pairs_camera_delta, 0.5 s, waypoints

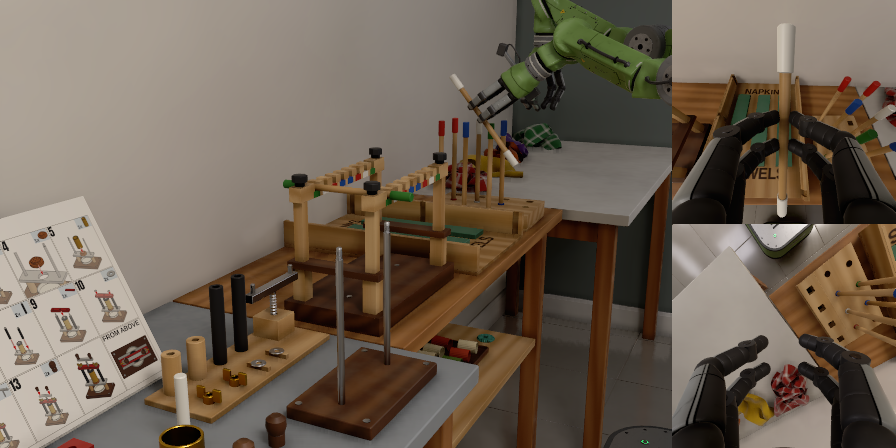R 542 -316 2124, -1 97 24, -90 10 -43, 33, tips 18 -25 146, 18 25 147, -18 24 146, -18 -25 147. L 325 -255 1811, -67 50 55, 50 -24 83, 6, tips 18 11 146, 18 -11 147, -18 -11 146, -18 11 146. Base. Camera 1301, -2 -96 -26

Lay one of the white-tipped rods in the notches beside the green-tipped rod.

R: position x=+0 y=+0 z=+0 rotation rx=+0.1 ry=+0.0 rz=+0.0 grip=-1 thumb thumb_x=+0 thumb_y=-1 thumb_z=+0 index index_x=+0 index_y=+0 index_z=+0 middle middle_x=+0 middle_y=-1 middle_z=+1 ring ring_x=+0 ring_y=+1 ring_z=+0 | L: position x=-122 y=+30 z=-142 rotation rx=-17.2 ry=+8.3 rz=-28.1 grip=-6 thumb thumb_x=+0 thumb_y=-12 thumb_z=-6 index index_x=+0 index_y=+20 index_z=-10 middle middle_x=+0 middle_y=+16 middle_z=-7 ring ring_x=+0 ring_y=-16 ring_z=-7 | base forward=+0 left=+0 turn_left=+0.0
